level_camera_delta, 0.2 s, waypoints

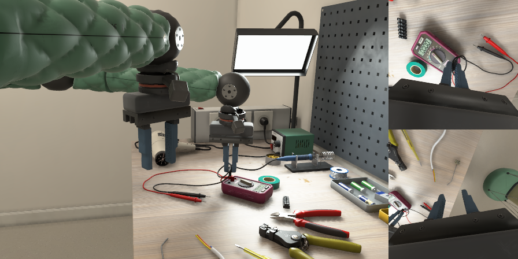R -62 197 560, 0 100 0, -75 0 -66, 41. L 98 316 834, 0 100 0, -99 0 15, 9. Camera 391, 0 25 97, 100 0 0

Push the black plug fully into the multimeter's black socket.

R500500501500500500500 L499501502500500500491
